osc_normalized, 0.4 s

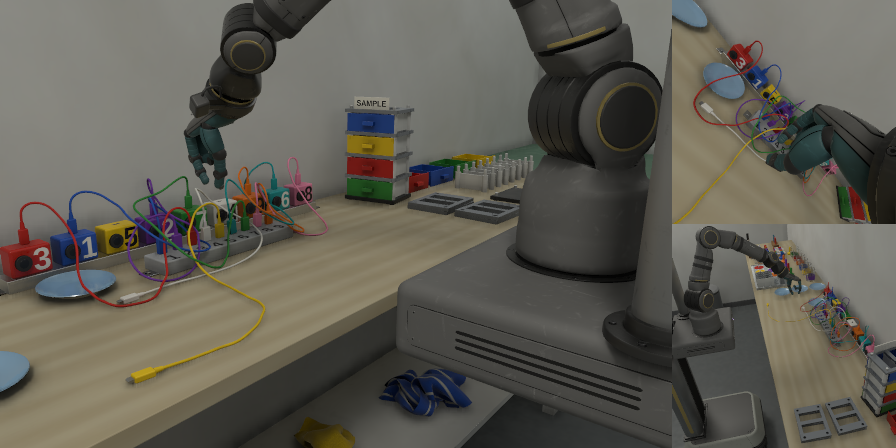R 523 132 169, 3 -14 -99, 100 -7 4, 11, tips 13 23 105, 13 56 105, 6 36 62. Base. Camera -133 647 326, 62 -74 -26, -77 -64 0

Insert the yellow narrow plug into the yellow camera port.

[-0.224, 0.285, -0.086, 0.452, -0.017, -0.008, 0.74, 0.000, 0.000, 0.000, 0.000, 0.000, 0.000, 0.000, 0.000, 0.000, 0.000, 0.000, 0.000]
